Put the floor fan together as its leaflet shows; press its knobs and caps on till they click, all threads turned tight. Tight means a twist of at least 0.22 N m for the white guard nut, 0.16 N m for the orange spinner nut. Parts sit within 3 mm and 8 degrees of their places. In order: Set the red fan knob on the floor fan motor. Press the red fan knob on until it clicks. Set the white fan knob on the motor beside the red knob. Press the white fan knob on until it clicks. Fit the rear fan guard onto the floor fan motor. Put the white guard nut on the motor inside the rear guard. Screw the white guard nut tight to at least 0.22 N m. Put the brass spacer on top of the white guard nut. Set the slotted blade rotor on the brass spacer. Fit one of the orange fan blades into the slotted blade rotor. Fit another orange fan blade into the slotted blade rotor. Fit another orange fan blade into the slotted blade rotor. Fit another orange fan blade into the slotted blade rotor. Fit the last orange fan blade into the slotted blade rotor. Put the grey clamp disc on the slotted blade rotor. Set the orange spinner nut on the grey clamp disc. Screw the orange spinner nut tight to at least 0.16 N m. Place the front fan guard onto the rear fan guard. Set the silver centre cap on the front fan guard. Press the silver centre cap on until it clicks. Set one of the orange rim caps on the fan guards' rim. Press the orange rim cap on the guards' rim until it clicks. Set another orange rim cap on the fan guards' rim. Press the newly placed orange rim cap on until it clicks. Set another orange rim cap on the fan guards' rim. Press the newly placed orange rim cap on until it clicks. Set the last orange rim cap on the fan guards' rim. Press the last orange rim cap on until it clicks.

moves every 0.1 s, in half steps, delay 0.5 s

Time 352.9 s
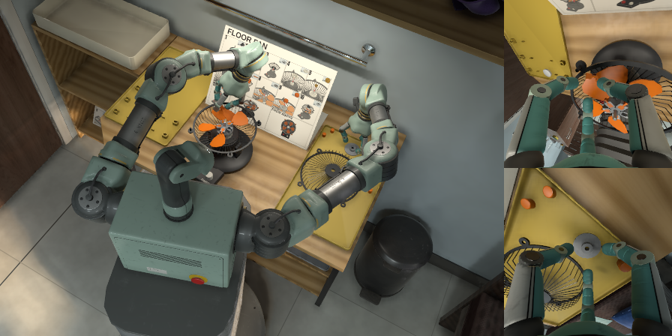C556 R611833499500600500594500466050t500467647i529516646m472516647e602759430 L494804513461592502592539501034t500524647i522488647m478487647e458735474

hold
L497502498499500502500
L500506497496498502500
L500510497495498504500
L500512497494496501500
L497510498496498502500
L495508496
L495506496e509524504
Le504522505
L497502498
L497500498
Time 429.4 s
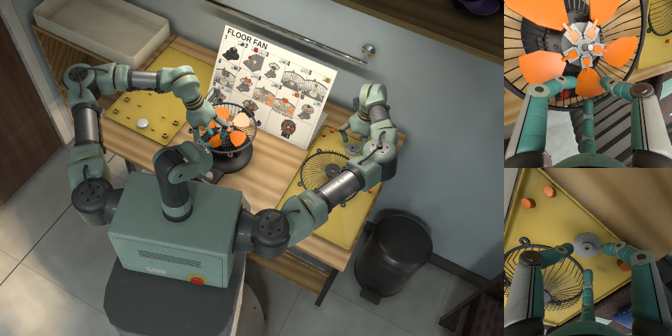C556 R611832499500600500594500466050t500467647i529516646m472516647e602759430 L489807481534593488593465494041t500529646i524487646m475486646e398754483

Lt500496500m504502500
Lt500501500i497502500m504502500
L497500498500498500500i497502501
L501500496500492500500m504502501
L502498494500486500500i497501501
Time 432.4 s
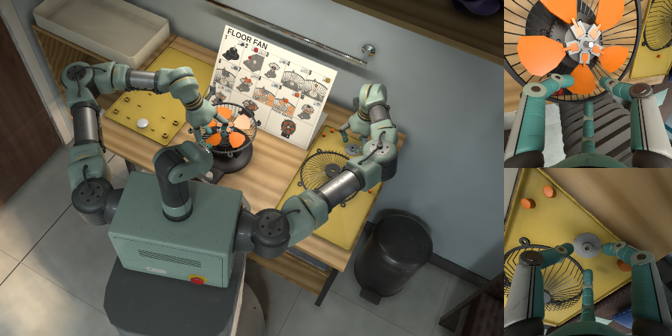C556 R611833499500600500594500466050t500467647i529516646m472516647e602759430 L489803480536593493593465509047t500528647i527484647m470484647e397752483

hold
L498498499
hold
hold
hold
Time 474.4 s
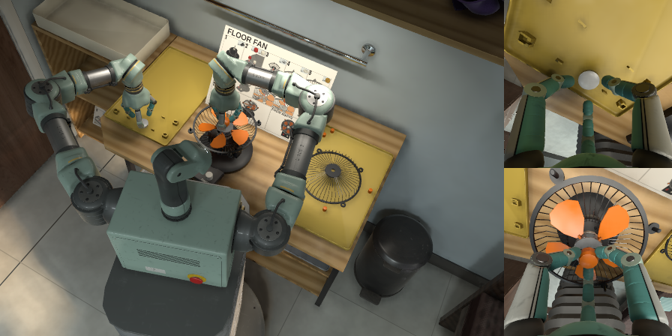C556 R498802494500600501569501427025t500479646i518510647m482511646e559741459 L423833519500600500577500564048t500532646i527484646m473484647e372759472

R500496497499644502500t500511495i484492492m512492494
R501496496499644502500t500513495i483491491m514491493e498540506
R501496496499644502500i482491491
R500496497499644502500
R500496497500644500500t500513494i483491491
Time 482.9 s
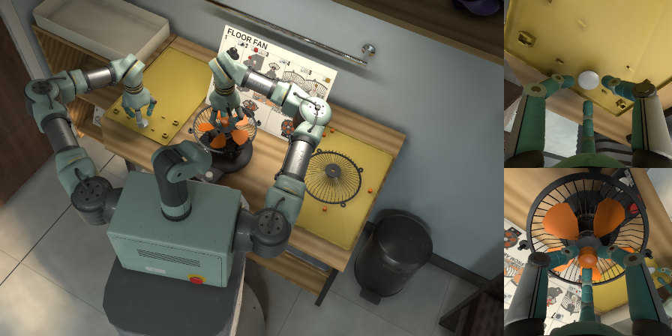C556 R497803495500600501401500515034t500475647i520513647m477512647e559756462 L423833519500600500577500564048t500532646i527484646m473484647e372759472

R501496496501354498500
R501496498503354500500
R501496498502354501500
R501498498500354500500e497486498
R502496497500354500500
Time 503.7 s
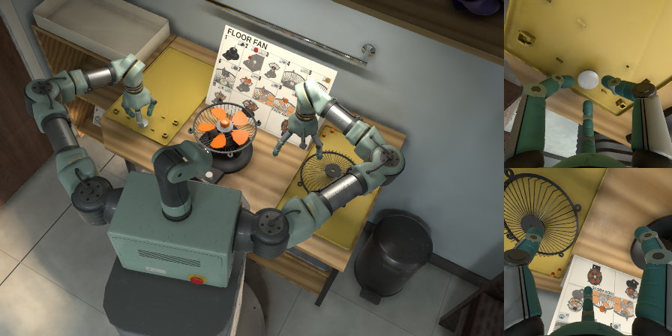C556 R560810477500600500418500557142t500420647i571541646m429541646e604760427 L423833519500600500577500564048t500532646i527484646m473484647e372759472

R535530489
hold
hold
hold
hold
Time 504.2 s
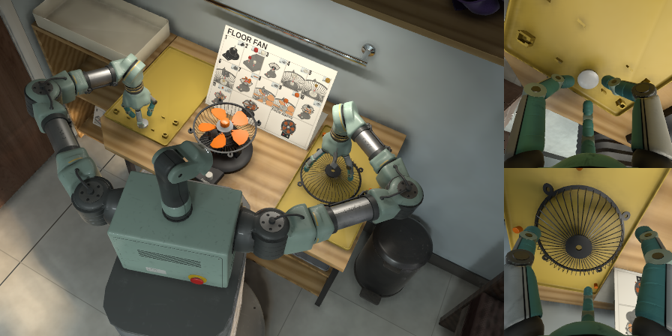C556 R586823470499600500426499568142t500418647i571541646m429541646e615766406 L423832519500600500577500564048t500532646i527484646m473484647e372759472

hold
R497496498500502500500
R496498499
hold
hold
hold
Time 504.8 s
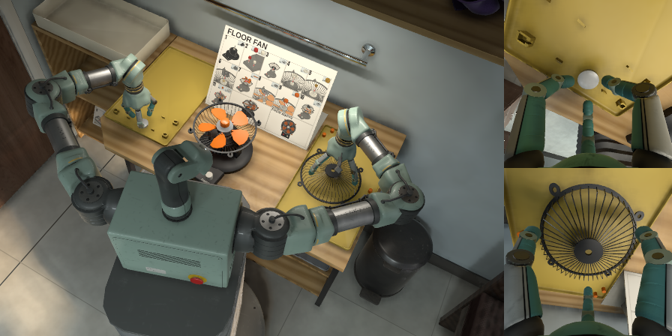C556 R589826469500600501428499569142t500418647i571541646m429541646e615767403 L423833519500600500577500564048t500532646i527484646m473484647e372759472

hold
Rt500496497i504503498m496502498
Rt500486492i512507493m488507493
Rt500478485i520512487m480511487
Rt500478483i520512484m480512484
Ri514508488m486508488
hold
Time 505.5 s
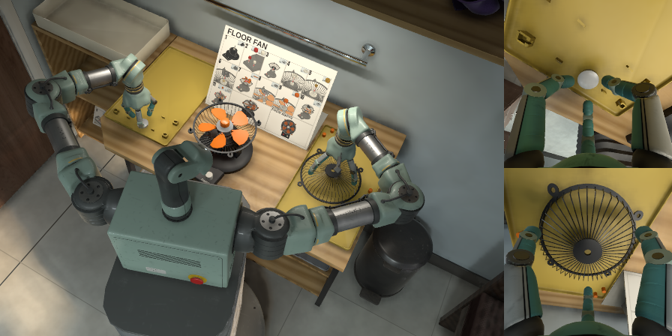C556 R589826469500600500428499570142t500418647i571541646m429541646e615768403 L423833519500600500577500564048t500532646i527484646m473484647e372759472

hold
hold
R500520500500498500500
R500544503
R500560503498498499500
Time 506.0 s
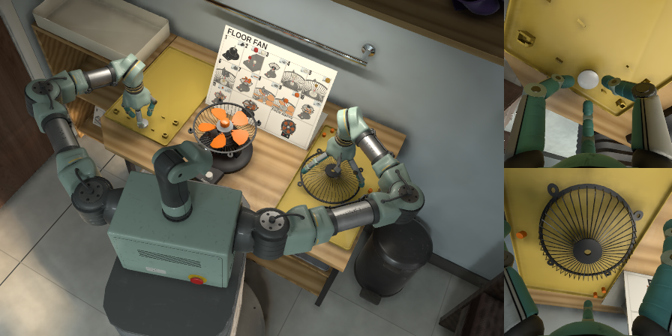C556 R589826469500600500428499570142t500392628i594554630m407554630e615768403 L423833519500600500577500564048t500532646i527484646m473484647e372759472

R500556503
R499546502
R498534499
R498522499
R500512497
hold
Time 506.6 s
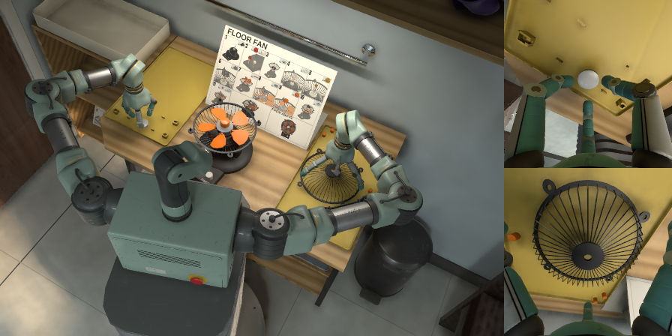C556 R589832470500600500427500569142t500391627i595555629m405555629e615770404 L423833519500600500577500564048t500532646i527484646m473484647e372759472

Rt500504504i496498503m504497503
R498498499t500505505i495497504m505497504
R498498499500502500500t500505504m505497503
Rt500506505i495497503m505497503
Rt500507505m505497503
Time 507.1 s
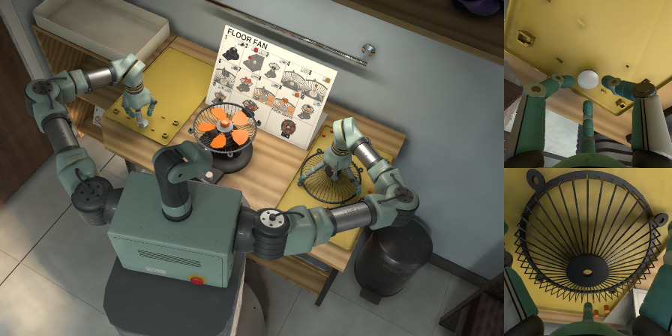C556 R589840470500600500427500569142t500391627i595555629m405555629e614774405 L423833519500600500577500564048t500532646i527484646m473484647e372759472

Ri496498503m505497504
Rt500501500i496497503m500501500
Rt500501501i499499501m502499501
Rt500512506i485491508m516490509
Rt500525511i470483513m533481514
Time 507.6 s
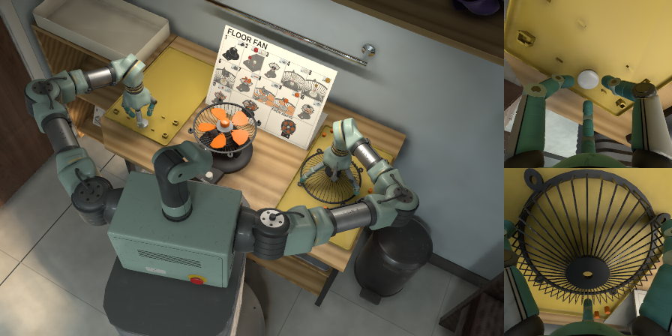C556 R589841470500600500428500569142t500397632i590552633m411551633e614774405 L423833519500600500577500564048t500532646i527484646m473484647e372759472

Rt500534512i457475514m545474514
R500496497
R500494497500498500500t500533512
R498490499
R498482499m543474513
R498474499
R500468497
R500468497
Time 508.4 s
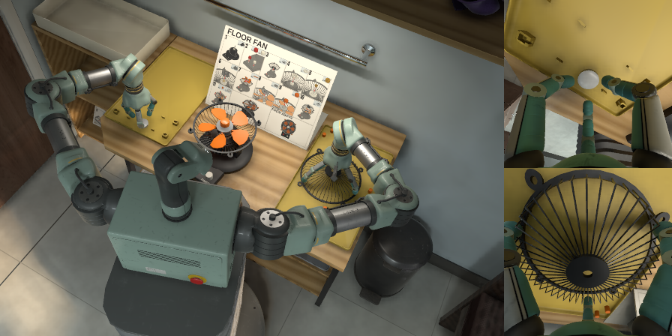C556 R589840470500600499428500569142t500402636i585549636m415549635e614774405 L423833519500600500577500564048t500532646i527484646m473484647e372759472

R498470499
R498478499
R498484499
hold
Rm543473514
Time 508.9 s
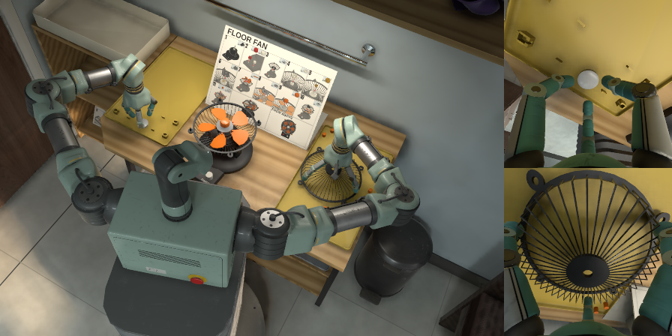C556 R589837470500600499427500569142t500402636i585549636m415550635e614772405 L423833519500600500577500564048t500532646i527484646m473484647e372759472

hold
hold
hold
hold
hold
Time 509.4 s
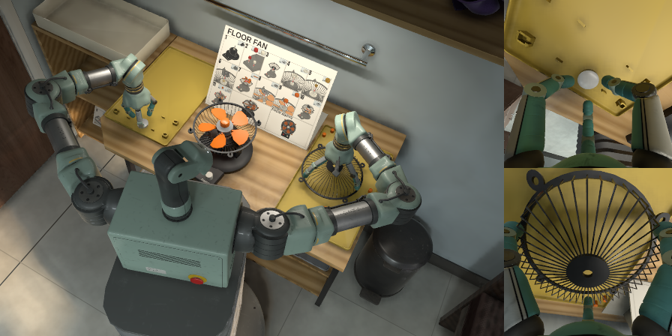C556 R589833470500600499427500569142t500402636i585549636m415550635e615771404 L423833519500600500577500564048t500532646i527484646m473484647e372759472

R482464497500492500500
R464434496500482500500
R429406495502466501500
R402404495500454500500m543472513
R383402504500444500500
R379402516500440500500
R381402527500438500500
R381404535500440500500
R376414538500440500500
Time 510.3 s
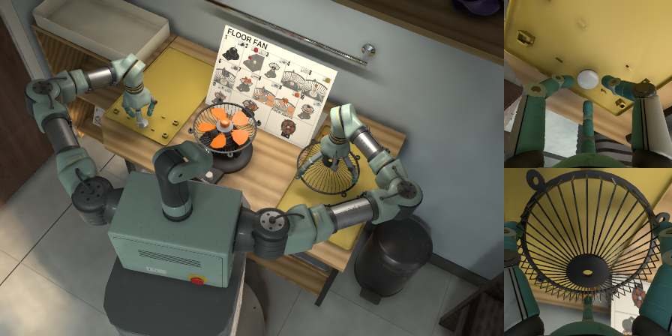C556 R582822469500600500419500559142t500402636i585549636m415549635e614767406 L423833519500600500577500564048t500532646i527484646m473484647e372759472

R369430544500440500500
R363448546500438500500
R359464548500440500500
R356478549500440503500
R354486547500440503500
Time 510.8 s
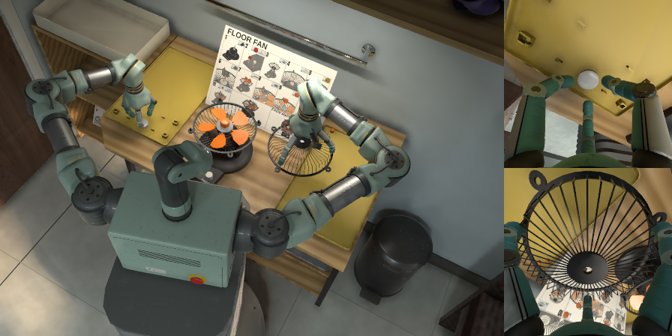C556 R556801474500600500402500517142t500403637i584548637m416547636e606756424 L423833519500600500577500564048t500532646i527484646m473484647e372759472

R355492546502440501500
R362494543502444501500
R390500536502454501500i461476512m543475512
R422506525502464501500
R458508514502478501500
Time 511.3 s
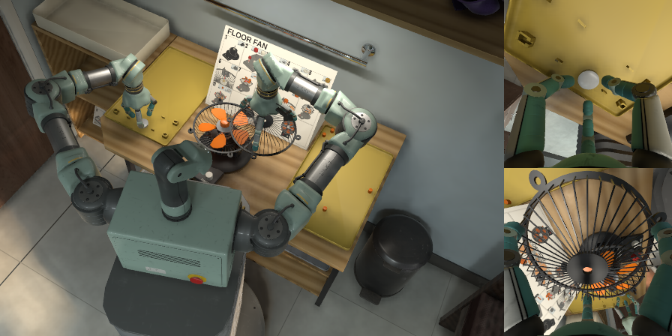C556 R525792485500600500404500471142t500403637i584548637m416547636e585746446 L423833519500600500577500564048t500532646i527484646m473484647e372759472

R478506506
hold
hold
R500498497
hold
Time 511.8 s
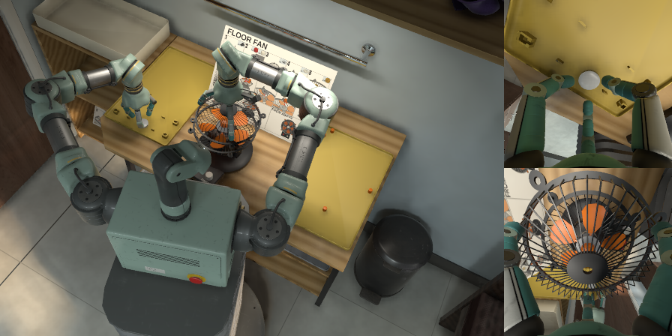C556 R499793494500600500421500438142t500403637i584548637m416548637e561743459 L423833519500600500577500564048t500532646i527484646m473484647e372759472

hold
R502496497500498500500
hold
hold
hold
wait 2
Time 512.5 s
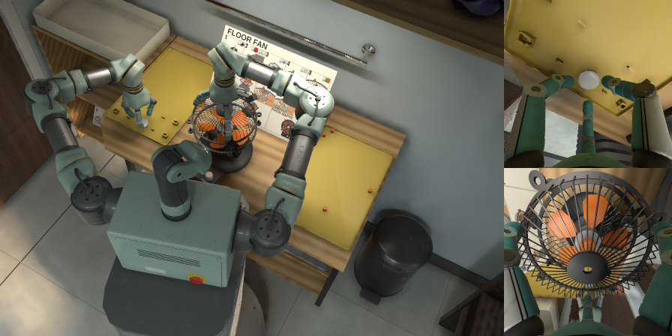C556 R497794494500600500423500436142t500403637i584548637m416548637e558744460 L423833519500600500577500564048t500532646i527484646m473484647e372759472

R502498497
R505498496
hold
hold
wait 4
R502510497
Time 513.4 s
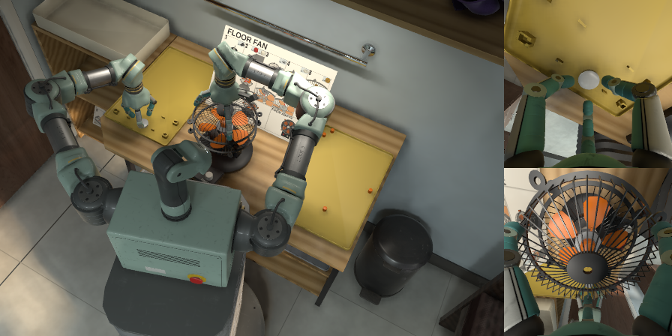C556 R498794494500600500423500436142t500403637i584548637m416548637e559744460 L423833519500600500577500564048t500532646i527484646m473484647e372759472

R501524498
R501536498
R501534498
R502526497
R502518497
R502514497
R502512497
hold
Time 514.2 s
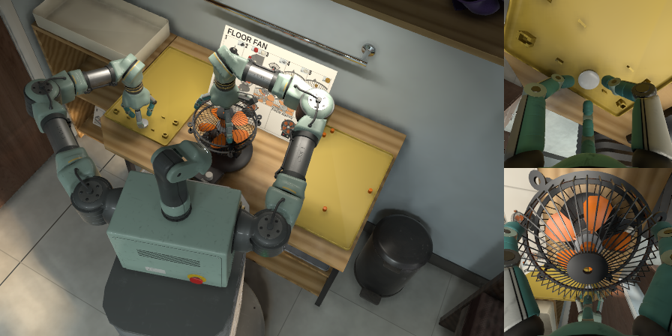C556 R498798494500600500424500436142t500403637i584548637m416548637e559746461 L423833519500600500577500564048t500532646i527484646m473484647e372759472

hold
hold
hold
R500508497t499525509i469481512m535479512 L501512498500494500500
R500516497t499517507i479487510m523486510 L501528498500490500500
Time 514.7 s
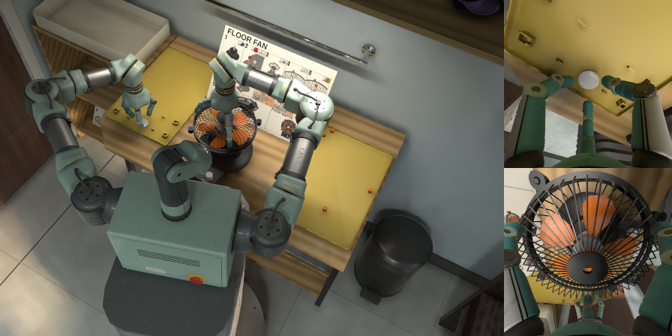C556 R498803494500600500423500436142t500403637i584548637m416548637e560750461 L423833519500600500577500564048t500532646i527484646m473484647e372759472

R500518497t500506503i493496504m508495505 L501536498500490500500
Rt500499500i500501500m499500500 L500530500
R502504497t500499499i502501499m498501499 L501520498
Rt500498498i502502498m497502498 L501512498
Rt500498497i503502498m497502498
Rt500491491i509506494m491506494 L501500498t500496500i497502500m504502500
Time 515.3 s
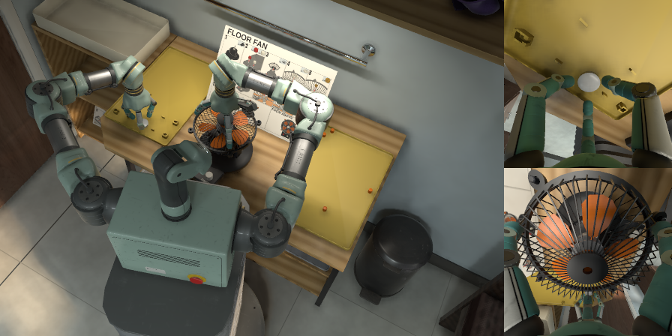C556 R498805494500600500423500436142t500402636i584548636m416548636e560751461 L423836519500600500575500566048t500532646i527484646m473484647e373760472

Rt500493494i508505495m493505495 Li496502500m505503500
Rt500496497i503502498m497503497 L501498496500502500500t500496500i496502500
Rm501500500 Lt500496500i496502500m505503499
Lt500496500i496502500m505503499
L501496498t500501500i496502500m501501500
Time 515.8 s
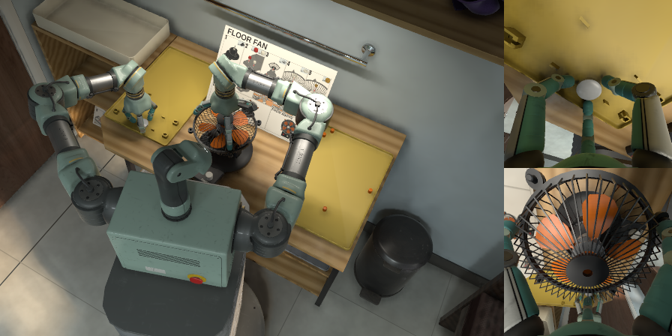C556 R498806494500600500423500436142t500398633i589551634m411550634e560752461 L423840520500600500574500567047t500532646i527484646m473484647e373763473

R502492497 Lt500497499i497502499m504503499
R502460497 Lt500492497i491506496m511506495
R510428493t500504504i497499502m504498503 Lt500487495i487508493m516509492
R542416469t500512510i490494506m511494508 L502486497t500490496i489506495m512507494
R581430443i490494507m511494509 L502476497t500491497m511507495
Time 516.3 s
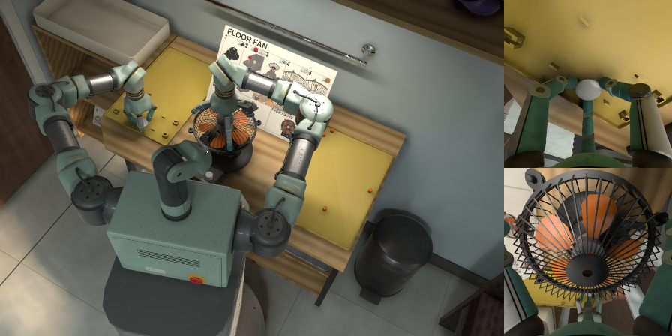C556 R498806494500600500423500436142t500393628i594554631m407554630e560752461 L423840519500600500574500567037t500527647i523487647m478487647e373763473

R614452422t500513510i491495507m510494507 L502464497
R627468414500498500500t500512508i490494508m509494507 L504460498
R629490411t500511507i489494508m512493508 L501468498
R626510411t500510505i488493507m510494506
R622532413t500508503i489494504m511494504
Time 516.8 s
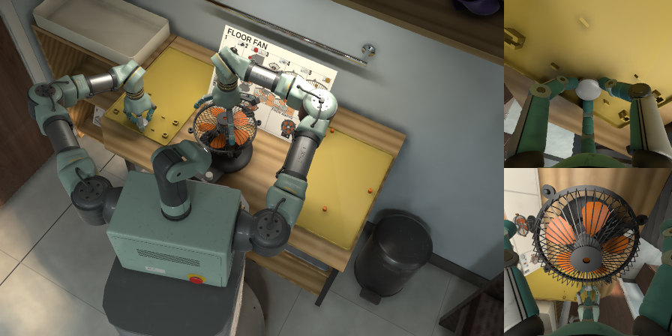C556 R501795492500600500424500436142t500400635i588551635m413550635e561745460 L423839520500600499574500567035t500526646i522488646m479488646e373763473

R620548417t500507501i490494502m510494501
R615564420t500505501i490494501m511494501
R610574424t500504500i489494500m510494500
R604582425t500506500i489494500m510494500
R603586426t500510500i490494500m510494500
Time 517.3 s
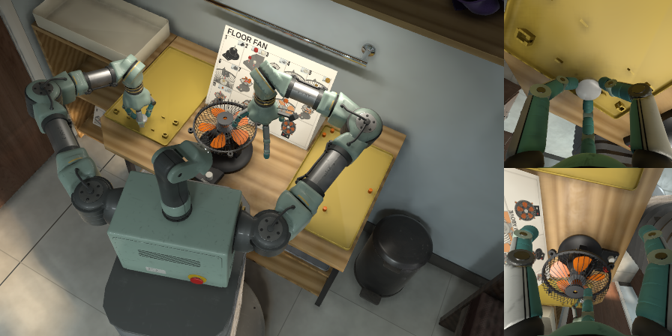C556 R529792474500600501424500435142t500417646i573542645m428541646e587743443 L423834520500600500575500567035t500527646i522488646m479488646e372760472

R603586426t500510500i489494500m510494500
R605586428t500509500i489494500m510494500 L500498497
R602584428t500508500i489494500m510494500
R595582433t500508500i490494500m510494500
R576572444t500509500i490494500m510494500
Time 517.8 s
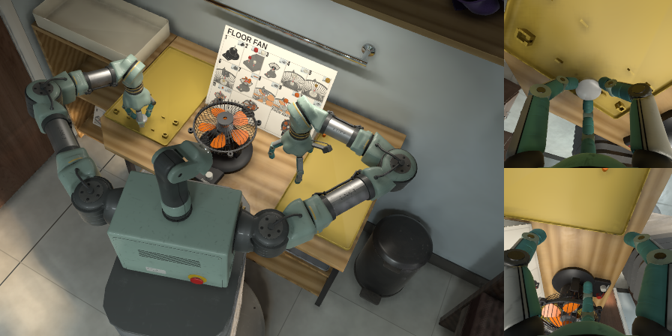C556 R553807457500600500424500435119t500427647i556532646m444532647e609753418 L423834520500600500574500567035t500527646i522488646m479488646e372760472

R555558461t500510500i490494500m510494500
R531534478t500510500i490494500m511494500
R511514491t500509500i490494500m511494500
Rt500511500i490494500m511494500
Rt500512500i490494500m511494500
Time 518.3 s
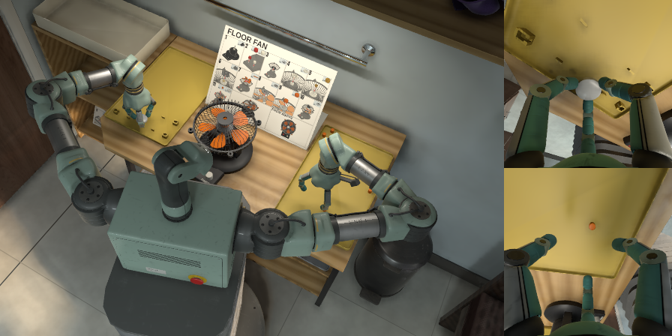C556 R576826442500600500424500435086t500441647i541524647m459523647e619763389 L423834519500600500574500567035t500527646i522488646m479488646e373760472

Rt500512500i490494500m510494500
Rt500513500i495497500m505497500
Rt500513500i495497500m504498500
Rt500513500
R496498499t500502499i496497499m505497499
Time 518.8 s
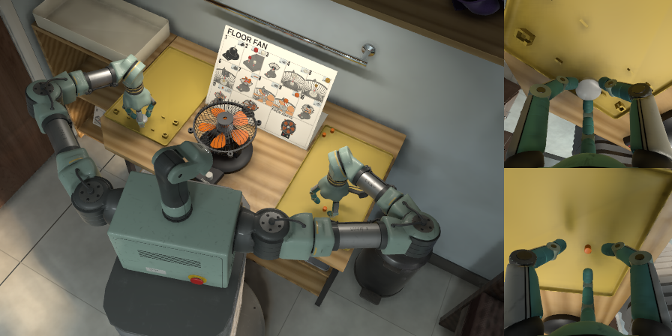C556 R581833438500600500424500435052t500457647i526515647m475515647e620764379 L423834520500600500574500567035t500527646i522488646m479488646e373760473

Rt500505497i490495496m509495496
Rt500503499i498499499m502499499
R498496499t500508498i494497497m505497497
Rt500511497i491495495m509495495
Rt500511496i488493493m512493493
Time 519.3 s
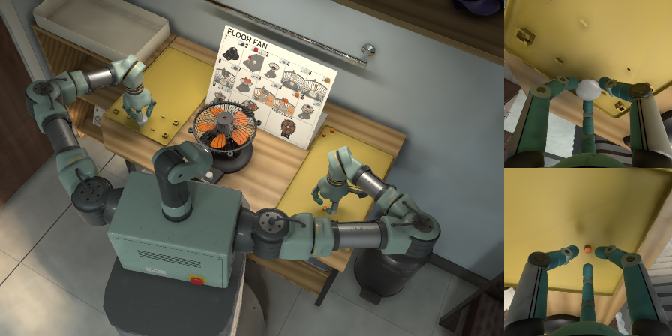C556 R581833438500600500424500435026t500477647i517510647m483510647e620764379 L423834519500600500574500567035t500527646i522488646m479488646e373760472

Rt500497502i507504503m493504503 L506480495
Rt500493504i510506505 L520452490
L550422479i490507496m510507496
L581408467
L605404458500502500500
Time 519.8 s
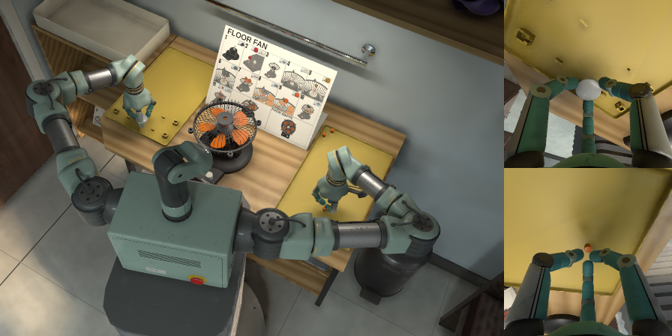C556 R581833438500600500424500435004t500486643i507504642m493504642e620764380 L423834519500600500574500567035t500527646i522488646m479488646e373760472

L614404452
L616404453
L614404452
L614404452
L614406452
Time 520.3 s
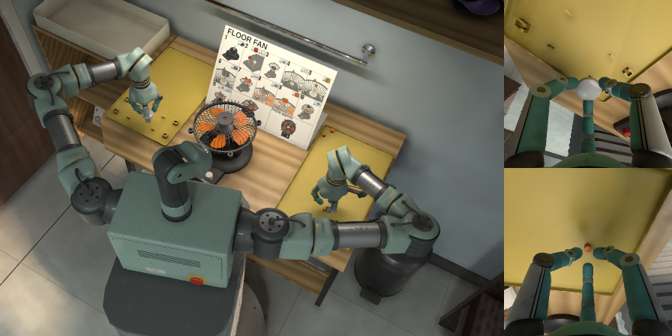C556 R581832438500600500424500435021t500481647i516509646m484509646e620764380 L433821516500600500574500567035t500527646i522488646m479488646e375754474

L620414451500502500500
L626428449
L632448445
L636466443
L621486449
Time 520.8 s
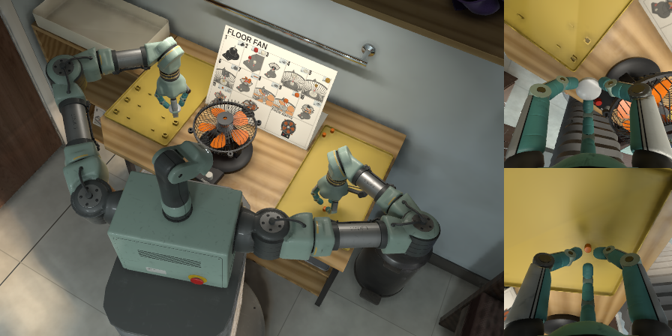C556 R581833438500600500424500435021t500481647i516509646m484509646e620764380 L459801506500600500575500566035t500527646i522488646m478488646e391742479

L590502461
L555512476
L528512486
L513508492
L505502496
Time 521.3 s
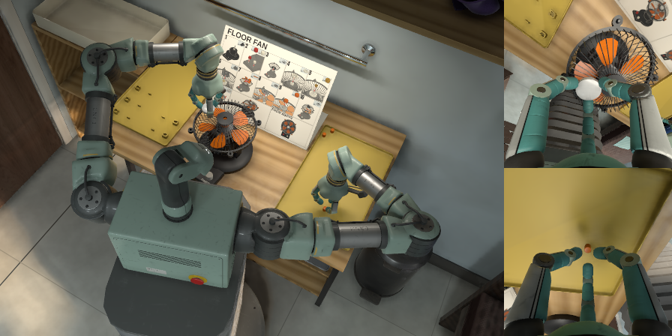C556 R581833438500600500424500435021t500481647i516509646m484509646e620764380 L488788495499600500576501565035t500527646i522488646m478488646e416732481

hold
hold
hold
L497498498
hold
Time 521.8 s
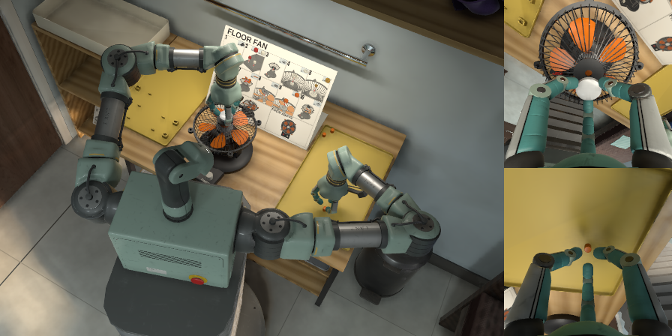C556 R581833438500600500424500435021t500481647i516509646m484509646e620764380 L498790490499600500576500565035t500527646i522488646m478488646e428733482

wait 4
L492510514
L488522526
L488528526
L492522511
L496512502
Lt500493497i492505496m508505497
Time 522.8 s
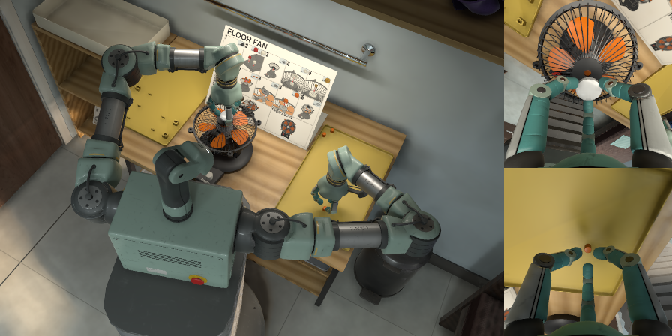C556 R581833438500600500424500435021t500481647i516509646m484509646e620764380 L499790490500600500576500565035t500527646i522488646m478488646e429733482

Lt500498499i497502499m503502499
Lt500501500i501500500m499500500
Lt500502500i502499500m498499500
Lt500502500m498499500
Li501499500
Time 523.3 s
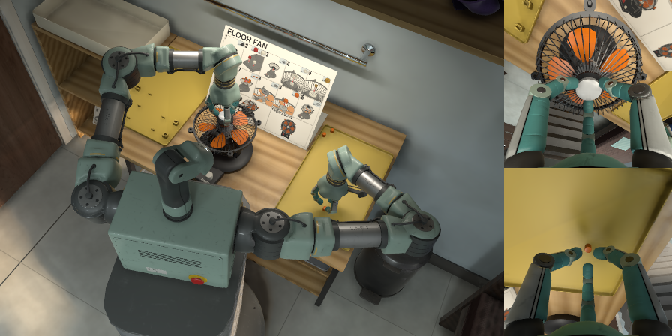C556 R581833438500600500424500435021t500481647i516509646m484509646e620764380 L497795494500600500576500565035t500527646i522488646m478488646e428737483

hold
L500488497t500499500
L500480497t500496500i497501500m503501500
L500474497i496502500m500499500
L498478499t500496500
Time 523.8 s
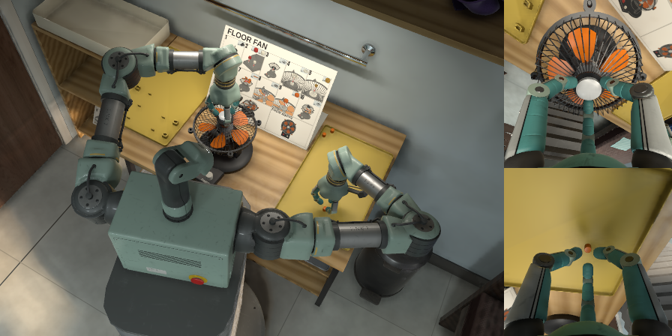C556 R581833438500600500424500435021t500481647i516509646m484509646e620764380 L497795494500600500576500565040t500530646i524487646m477487646e428737483

Lt500496500i496502500m499499500
Lt500496500i496502500
Lt500496500i496502500
L497498498t500496500i496502500
Lt500496500i496502500
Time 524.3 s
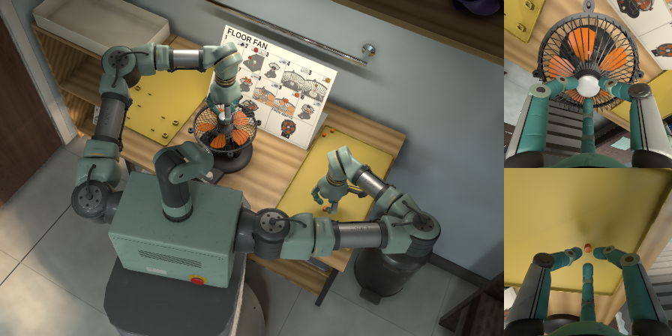C556 R581833438500600500424500435021t500481647i516509646m484509646e620764380 L498793494500600500576500566036t500526646i522488646m477487647e428735482

Lt500496500i496502500
Lt500496500i496502500
Lt500496500i496502500
Lt500496500i496503500
L497502498t500496500i496503500
